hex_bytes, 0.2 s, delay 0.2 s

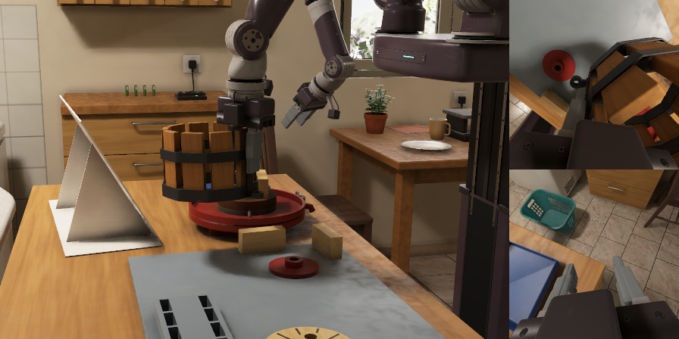R 114 300 1900, -50 73 47, 67 -1 74, 54. L -15 268 1188, -1 100 2, -82 -2 57, 25. Base. Camera 465, 0 23 97, 100 -1 0

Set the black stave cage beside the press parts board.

7FE7FF7FC8008008006CF91877196F800813643FF7800800800
